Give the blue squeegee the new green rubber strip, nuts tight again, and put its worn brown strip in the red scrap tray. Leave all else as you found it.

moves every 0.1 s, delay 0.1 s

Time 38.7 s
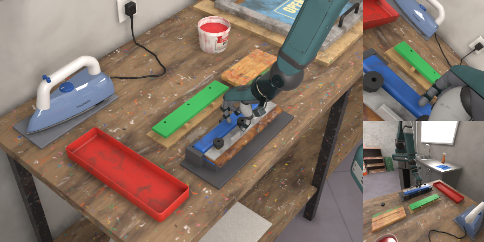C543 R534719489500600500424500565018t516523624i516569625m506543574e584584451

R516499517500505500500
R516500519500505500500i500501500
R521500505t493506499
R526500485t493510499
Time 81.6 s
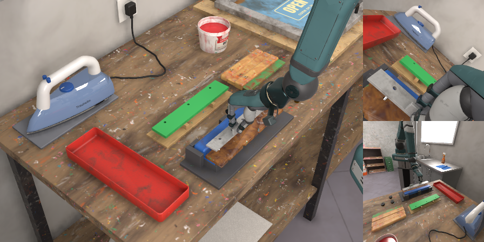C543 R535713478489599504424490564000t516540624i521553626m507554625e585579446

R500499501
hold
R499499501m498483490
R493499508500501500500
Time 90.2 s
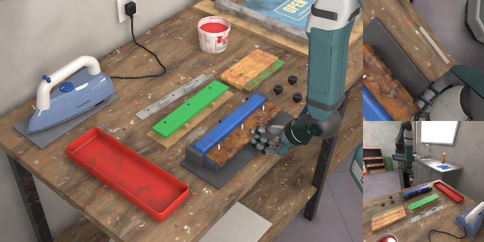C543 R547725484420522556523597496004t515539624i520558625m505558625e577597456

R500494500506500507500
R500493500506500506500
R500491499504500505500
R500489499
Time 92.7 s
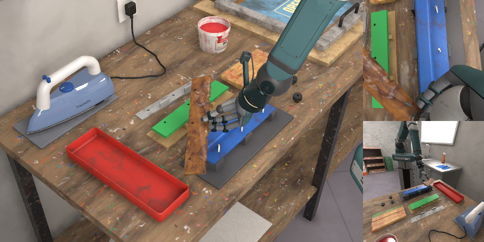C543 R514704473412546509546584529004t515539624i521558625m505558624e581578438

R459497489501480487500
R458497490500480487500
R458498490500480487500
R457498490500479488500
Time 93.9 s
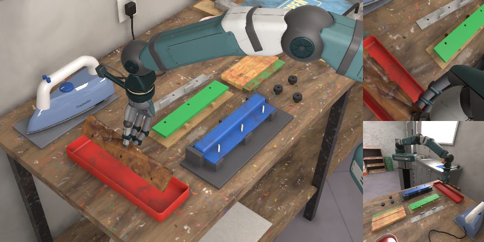C543 R467710458464579451542561567004t515539624i521558625m505558624e556620435

hold
R500500501
hold
R500500500
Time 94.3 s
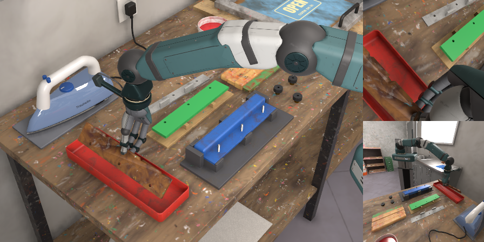C543 R466714458465579450541561568004t515539624i521558625m505558625e555625435

R499506499501500502500
R498515497501499503500
R499521497501499503500
R500522499
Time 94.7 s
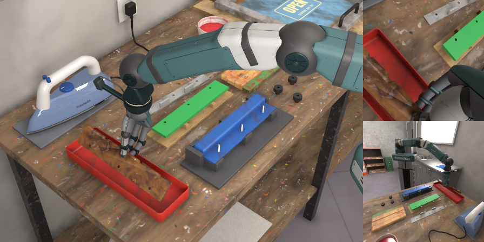C543 R466717458463579451540561569004t515539624i521558625m505558624e555626435

R500519500
R500516500t502515494i500490496m500495498
R500509500t501506498i500496499m500498499
Rt500499500i500501500m500501500
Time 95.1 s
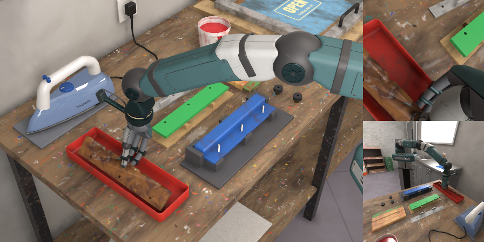C543 R466725457463579451538561569004t515539624i521558625m505558624e554631435

Rt499497500i499503500m500504500
Rt499497500i500504500m500504500
Rm500503500
Rm500500501
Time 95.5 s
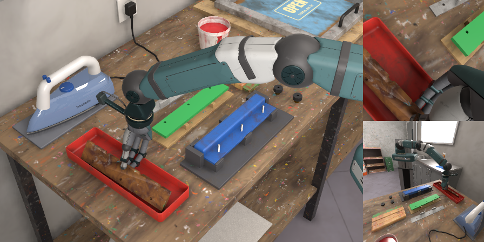C543 R466726457463579451538561569010t515536624i521561625m505561624e554632435

Rm500499500
hold
hold
R503495503500501500500
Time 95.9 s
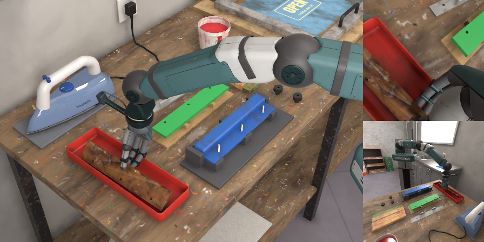C543 R466726457462579451538561569012t514535624i521563626m505561625e554632435

R505490506
R508483509500501500500
R509477510501500501500t500493500i500504500m500505500
R508470509503495505500t500492500m500506501
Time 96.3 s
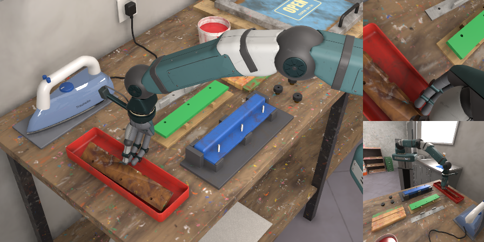C543 R467723459462579451539561569012t514535624i521563625m505561625e555627436

R505466506505490508500t501493500
R503467503506488509500
R502473501506489508500
R501484500504493505500
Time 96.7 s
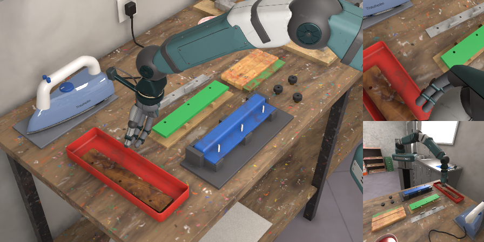C543 R469710462459577451525561576025t515527624i521567626m505566625e559610436

hold
hold
hold
R506501509502495502500t500494500i500506500m500506500
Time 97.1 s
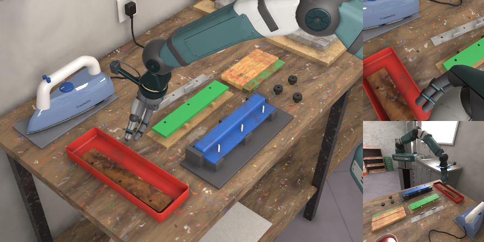C543 R470706462459577451518559579025t515527624i521567626m505567625e561605436

R512502519505489503500t500482500i500518500m500518500
R519502529509483504500t500483500i500517500m500518500
R522502534511480504500t500488500
R526503539514476503500
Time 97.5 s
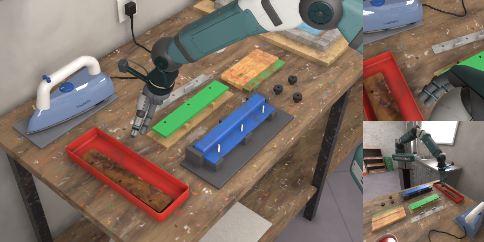C543 R475707471464580452501552586057t515511624i521583626m505584626e565601441

R528504543517474503500
R530504546519474502500
R530505545520474501500
R530504543521474499500
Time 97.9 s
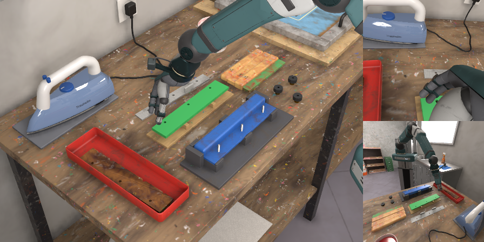C543 R485708486475588460471533590062t515508624i521585626m505586625e569599446

R529504542522475498500
R529504542522476496500
R529507540522478495500
R526515536521480495500
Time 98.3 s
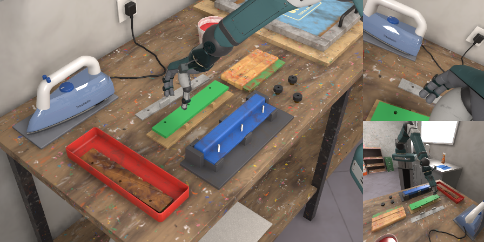C543 R499711507490599486438505578062t515508624i521585626m505586625e576598455

R522523530518484495500
R514528519511490497500
R507528508505496498500
R502519502
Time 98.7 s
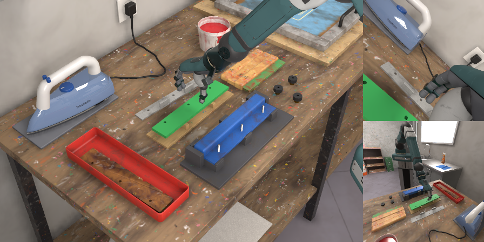C543 R506719517496600505424494565062t515508624i521585626m505586625e577603459

hold
hold
hold
hold
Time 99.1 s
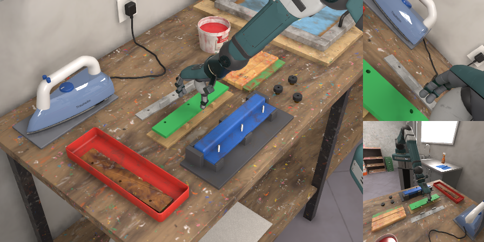C543 R506724518497600506424493564062t515508624i521585626m505586625e576606460

R500507498
R499514497500500501500t500506500i500495500m500495500
R499516498
R500512499t500506500m500495500
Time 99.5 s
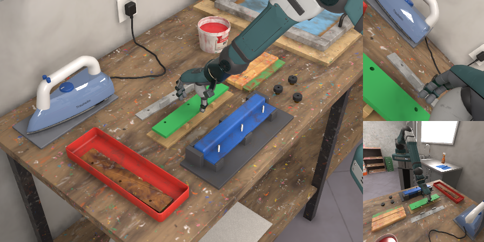C543 R506727517496600506424493564057t515511624i521583626m505583626e575608461

R501507499t500504500i500495500m500495500
Rt500499500i500495500m500495500
Rt500499500i500499500m500499500
R500500500t500506499i500497499m500499499
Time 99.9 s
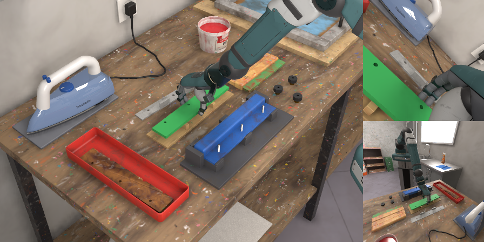C543 R506729517496600507424493564050t515513624i521578626m505578626e574611461

Rt501514498i500495499m500498499
Rt501518498i500491499m500496499
Rt501515498
Rt501516498i499489499m500493499
R500498500
R500491500
R500482500m500494499
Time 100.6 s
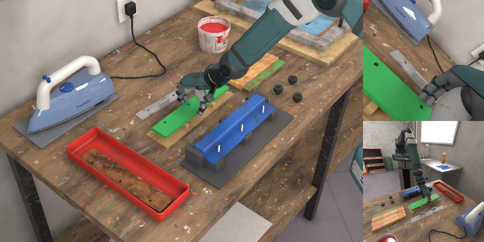C543 R506728517496600506424493564047t515516624i521577626m504578625e575610461

R503471498
R508464493
R521469482
R532479472
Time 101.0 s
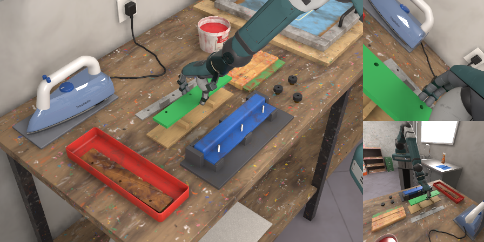C543 R508717515496600507424492564047t515516624i521577626m504578625e577602459

R540490466
R542496464500500499500
R543500463
R542501464
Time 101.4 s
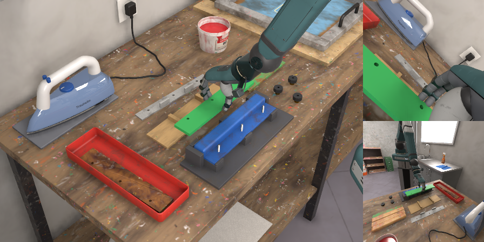C543 R527714500496600507424492564047t515516624i521577626m504578625e584585453

R538501467
R533502471
R523506480
R514510488
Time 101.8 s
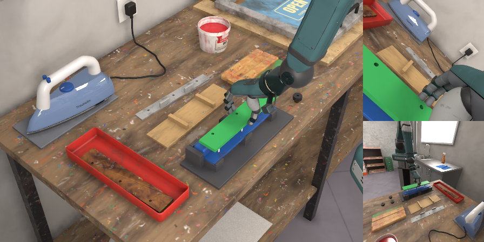C543 R539714489496600507424492564047t515516624i521577626m504578625e587581450

R507508494
R502503498
hold
hold
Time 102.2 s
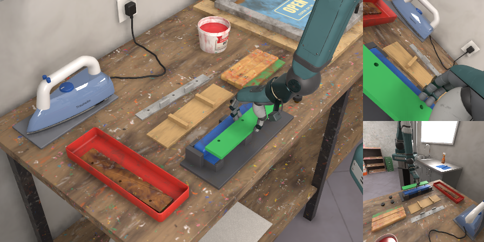C543 R542717487496600507424493564047t515516624i521577626m504578625e587582451

R500501501500499499500
R500502502500499498500
hold
R500501501
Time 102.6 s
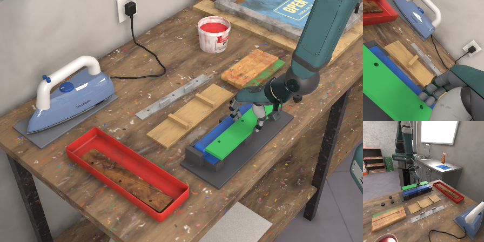C543 R542718487498600507423494563047t515516624i521577626m504578625e586582451

R500502500
R500503500
R500503500
R501503500
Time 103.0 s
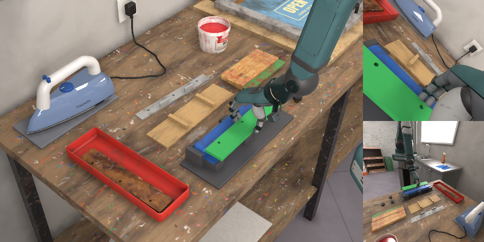C543 R542719487498600507423494563047t515516624i521577626m504578625e586583452

R501502500502500502500
R501502499504500504500
R502503498505500505500
R502503499505500505500
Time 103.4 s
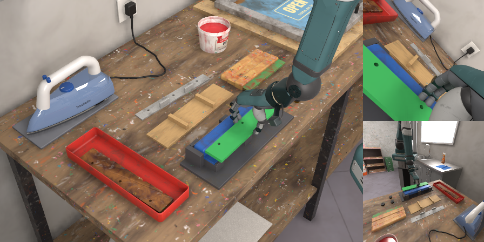C543 R542720487494599510423489563047t515516624i521577626m504578625e585584452

R502502499505500505500
R501502499505500505500t500516497i500490498
hold
hold
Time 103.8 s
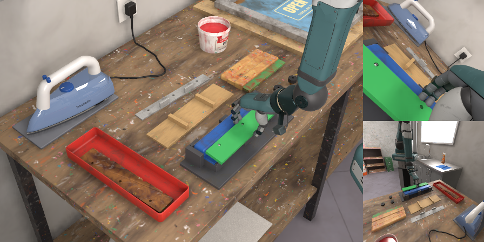C543 R542721487487598517424480562047t515516624i521577625m504578625e583587454

hold
Rt500512498i500493499m500496499
Rt500504500i500497500m500499500
Rt500499500i500501500m500501500
Rt500497500i500503500m500503500
Rt500495500i500505500m500505500
Rt500492500i500508500m500508500
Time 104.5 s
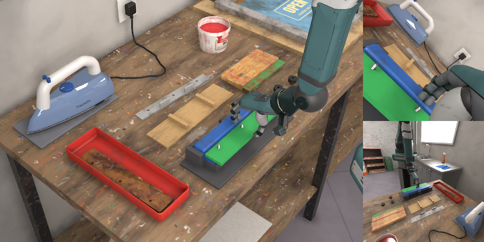C543 R542721487487598517424479562052t515513624i521580625m504580625e583588454

Rt500494500
Rt500497500
Rm500501500
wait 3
R498490501t500513500i500488500m500488500
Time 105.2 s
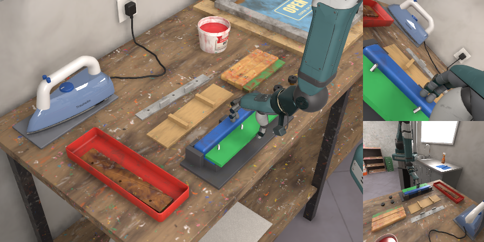C543 R542721487487598517424479562065t515506624i521587625m504587625e583588454

R494480504
R483478513499501501500t500511500i500488500m500488500
R471483522498501501500t500510500i500490500m500489500
R459491531496502500500t500508500i500495500m500495500
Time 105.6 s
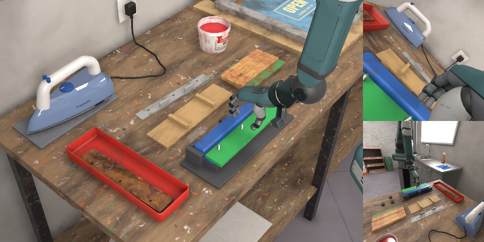C543 R539715489487598516425479562042t515518624i521575625m504575626e585583452

R452496536496502500500t500503500i500495500m500495500
R449498538496502500500i500499500m500499500
R449499538496502501500t500503499i500496499m500497499
R448499539496503501500t500502500i500499500m500499500
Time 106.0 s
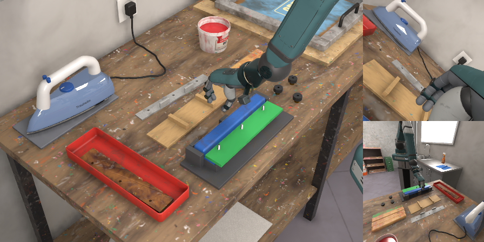C543 R520713503487599511426483565029t515524625i521568625m504568626e582588453

R448500539496503501500t500505499i500496499m500498499
R448500539496503501500t501510498i500493499m500497499
R451503537496503501500t500499500i500501500m500501500
R461516530497502501500t500497501
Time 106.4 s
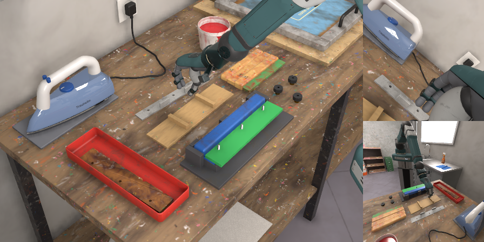C543 R499712518487599505429488569020t515530623i521564625m504566625e576601458

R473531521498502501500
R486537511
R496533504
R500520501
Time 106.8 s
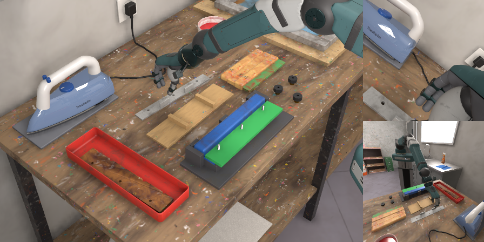C543 R486722527488599501431491572025t515527624i521567625m504568625e571622462

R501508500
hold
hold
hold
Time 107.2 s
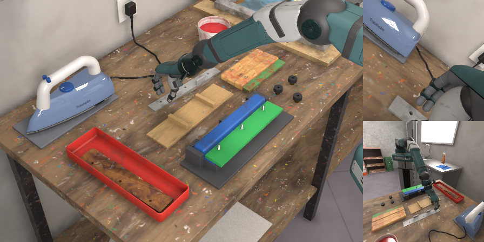C543 R486728527487599502431490572026t515527624i521567625m504568625e571627462

R506500507501500499500
R512500513502500498500
R517500518502500498500
R517499519502500498500
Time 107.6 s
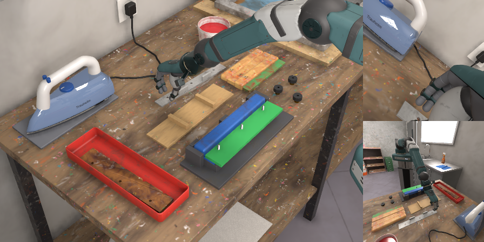C543 R489728530488599503431490571026t515527624i521567625m504568625e571627463

R515499517502500498500
R513500513
R508500507501500499500
hold
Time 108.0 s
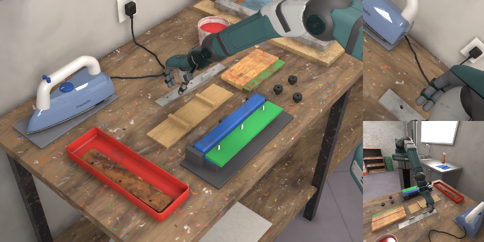C543 R495728537491599506431489571026t515527624i521567625m504568625e574626466

R501500501
hold
hold
hold
R504499505
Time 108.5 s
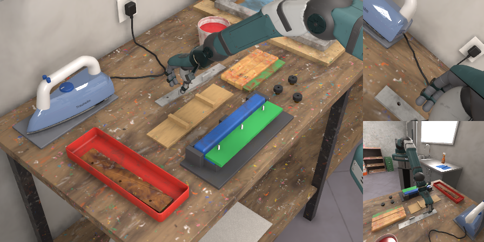C543 R496728537491599506431489571026t515527624i521567625m504568625e574627466

R509499510501500499500
R511500511501500499500
R509500509501500499500
R505500505
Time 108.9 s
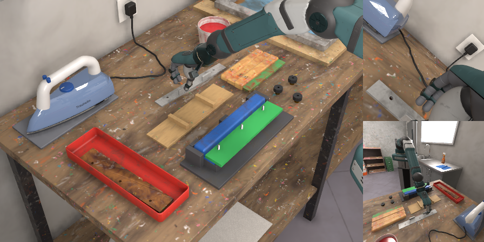C543 R499727541492599507431489571026t515527624i521567625m504568625e576627467

hold
R501500501
hold
hold
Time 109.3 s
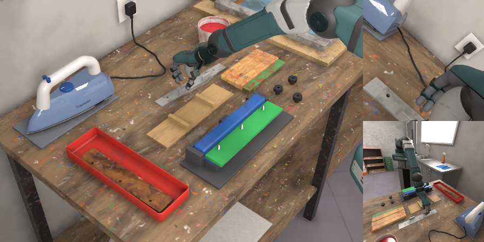C543 R500727542493599508431489571026t515527624i521567625m504568625e576627468

hold
R500507500
R500515500t500506500i500496500m500495500
R500517500
R500513500i500496500m500495500
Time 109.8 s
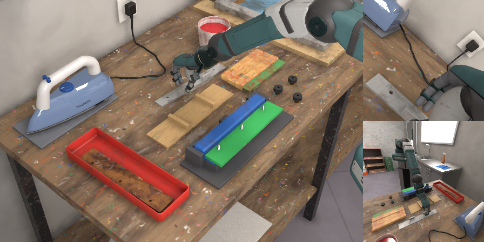C543 R500731542493599508431490571021t515529624i521565625m504565625e576629468

R501507500500500500500t500505500i500496500m500495500
R501503500i500496500m500495500
Rt500504500i500496500m500495500
Rt500505500i500496500m500495500
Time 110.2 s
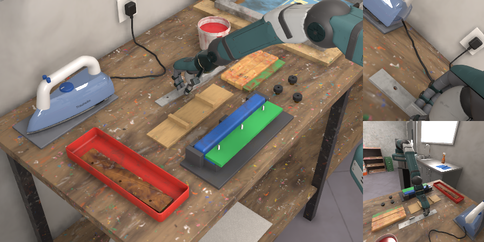C543 R500734542493599508431490571010t516535624i521560625m504559625e576633468

Ri500496500m500495500
Rt500505500i500496500m499500500
Rt500500499i500495500
Rt500510497i500495498m500495498
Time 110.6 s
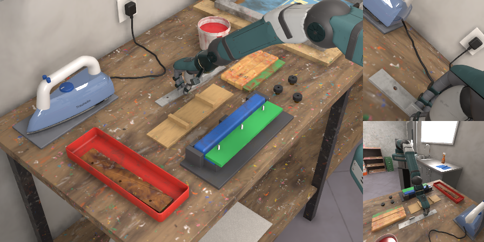C543 R500734542493599508431490571004t515538625i521556626m504557626e576633468

R500500500t503528487i499483492m501488495
Rt506543473i498473484m501483491
Rt508547468i497470482m501482490
Rt507545469
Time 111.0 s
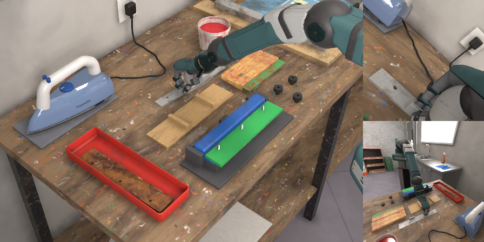C543 R500734542493599508431490571000t516541624i521555625m508555625e576633468

hold
hold
R500491500
R500482500
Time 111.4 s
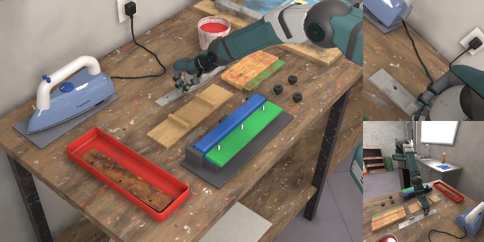C543 R500734542493599508431490571000t516541624i521555625m506555626e576633468

R500470500
R502463498
R505457492t508544470m499481489
R510458482
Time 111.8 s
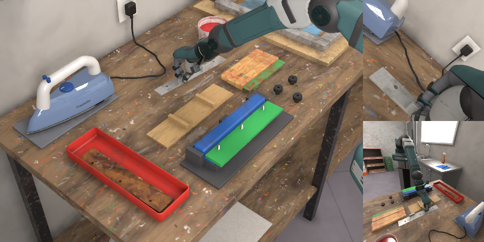C543 R500721541493599508431489571000t516541624i521555625m506555626e577623468

R517471469499499500500
R523485459499499501500
R526496453
R526498452499499501500
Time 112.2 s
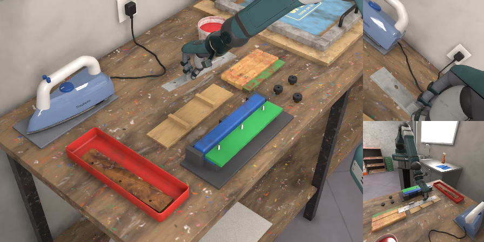C543 R509711525491599507430488571000t516541624i521555625m505555626e580599461

R526500452499499501500
R526500452499498501500
R526500451499498500500
R526500452498498500500
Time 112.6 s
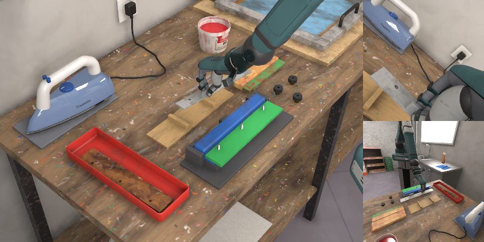C543 R518711508489599507429488569000t516541624i521555625m505555626e582590456

R526500452499498500500
R525500453499498501500
R523500457499498501500
R520500463499498500500
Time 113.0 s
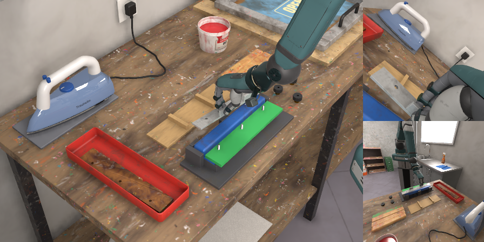C543 R529711489487599505428487568000t516541624i521555625m505555626e585582449

R515501471499498500500
R511502479
R506501488
hold
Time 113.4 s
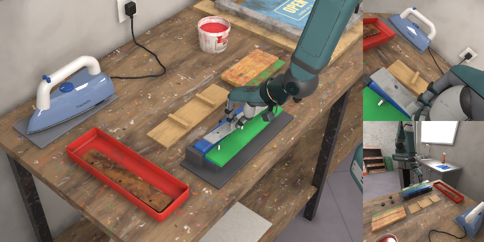C543 R535711478487599503426488566000t516541624i521555625m505555626e586578445

R500500500
hold
hold
hold
R501503500502498500500
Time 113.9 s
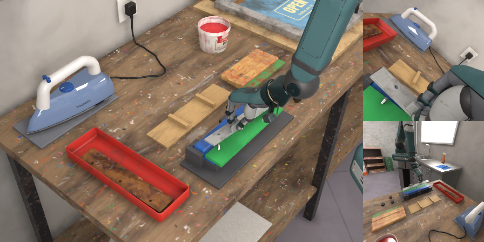C543 R535711478487599503426488566000t516541624i521555625m505555626e585578445

R502506499504497500500
R502506499
R501503500502499500500
R501503501
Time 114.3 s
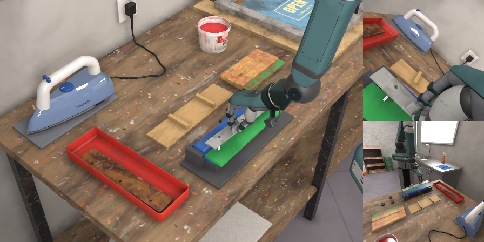C543 R535713478486599506424486564000t516541624i521555625m505555626e584580446

R501503501
R501503501
R500503500t509544471i497470481m501481488
R500503500
